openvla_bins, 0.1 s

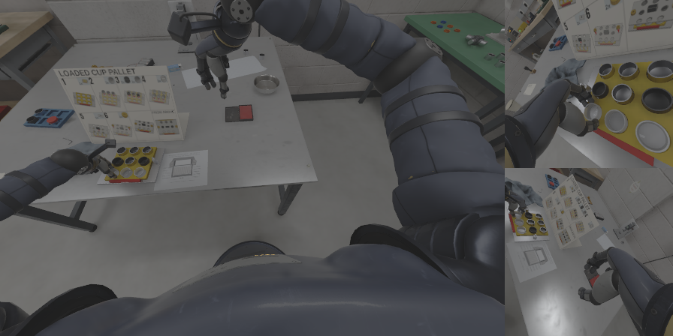R -92 -205 432, 0 51 86, -68 -63 37, 39, tips 15 19 124, 24 74 125, 6 73 125, -10 40 66, -21 40 59. L -560 14 666, 1 51 86, 73 58 -35, 32, tips 14 -21 124, 23 -68 125, 6 -68 125, -10 -43 56, -22 -42 51. Base. Camera 1356, 0 -51 -86

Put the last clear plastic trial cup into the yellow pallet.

128 128 128 128 128 128 105 128 128 128 128 128 128 128 128 128 128 128 128 128 128 128 128 128 128 128 128 128 91 128 130 128 128 127 128 128 127 128 128 128 128 128 128 128 128 128 128
